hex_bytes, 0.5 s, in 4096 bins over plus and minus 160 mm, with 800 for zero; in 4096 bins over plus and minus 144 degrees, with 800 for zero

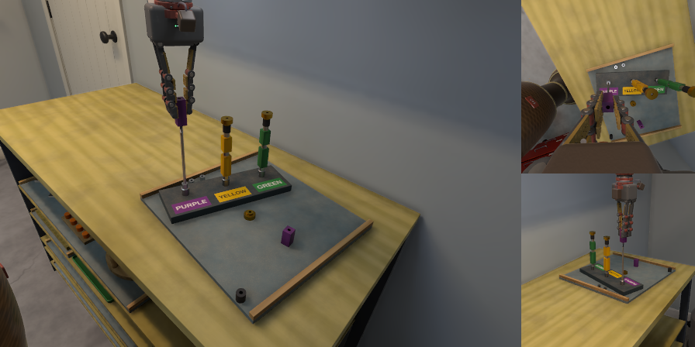R -145 240 604, -1 100 -1, 88 1 48, 19. Base. Camera 496, 4 54 84, 100 -8 0

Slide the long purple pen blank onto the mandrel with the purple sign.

7F77FB87B807804800E5C800800800
